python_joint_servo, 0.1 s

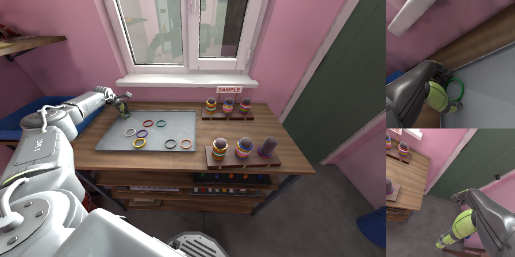R joints 117 69 -73 96 87 -98 26, 450 -384 355, 0 0 -100, 100 0 0, 96, tips 15 -12 123, 21 106 124, 4 106 125, -13 107 122, -28 104 102. L joints 78 66 -89 42 -95 44 -166, 537 682 19, 0 0 -100, -83 -56 0, 62, tips 15 -8 125, 21 -85 125, 4 -84 125, -12 -86 122, -26 -84 111. Torso joints 315. Base. Head 23 43. Camera 98 33 509, 67 28 -68, 39 -92 0
right.servo_j([2.041, 1.210, -1.275, 1.677, 1.525, -1.708, 0.455])
right.gripper.move(0.096)
right.move_thumb(0.015, -0.012, 0.123)
right.move_index(0.021, 0.106, 0.124)
right.move_middle(0.004, 0.106, 0.125)
right.move_ring(-0.013, 0.107, 0.122)
right.move_little(-0.028, 0.104, 0.102)
left.servo_j([1.370, 1.144, -1.553, 0.730, -1.654, 0.768, -2.891])
left.gripper.move(0.062)
left.move_thumb(0.015, -0.008, 0.125)
left.move_index(0.021, -0.085, 0.125)
left.move_middle(0.004, -0.084, 0.125)
left.move_ring(-0.012, -0.086, 0.122)
left.move_little(-0.026, -0.084, 0.111)
torso.move(0.315)
base.move(0.000, 0.000, 0.000)
head.move(0.399, 0.751)

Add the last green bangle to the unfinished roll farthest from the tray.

right.servo_j([2.041, 1.208, -1.276, 1.677, 1.524, -1.708, 0.456])
left.servo_j([1.365, 1.141, -1.554, 0.727, -1.651, 0.766, -2.893])
left.move_middle(0.004, -0.086, 0.126)
left.move_little(-0.027, -0.087, 0.109)
